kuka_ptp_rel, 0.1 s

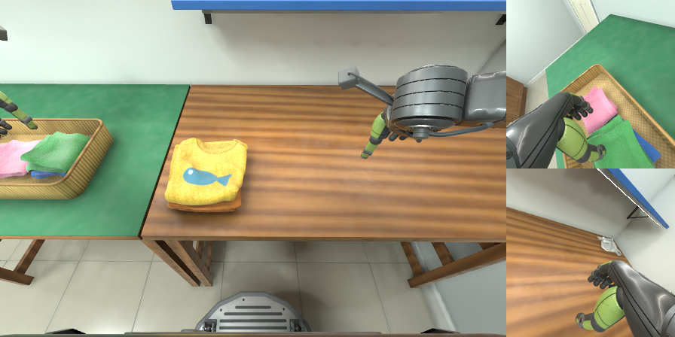R joints 128 55 -121 132 -115 90 -65, 436 -263 154, 13 -1 -99, 76 -64 10, 60, tips 15 9 124, 21 84 125, 4 84 125, -12 85 122, -27 87 109. L joints 116 63 -121 67 74 -85 91, 513 585 133, 5 -14 -99, -6 -99 13, 63, tips 15 -8 125, 21 -85 125, 4 -86 125, -12 -86 122, -27 -88 109. Torso joints 305. Base. Head 0 52. Camera 97 1 487, 62 0 -78, 0 -100 0

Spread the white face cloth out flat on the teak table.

R: GRIP(60.6)
L: PTP_REL {A1 0.79, A2 0.10, A3 0.24, A4 0.95, A5 -0.56, A6 -0.82, A7 -0.26}
L: GRIP(62.3)
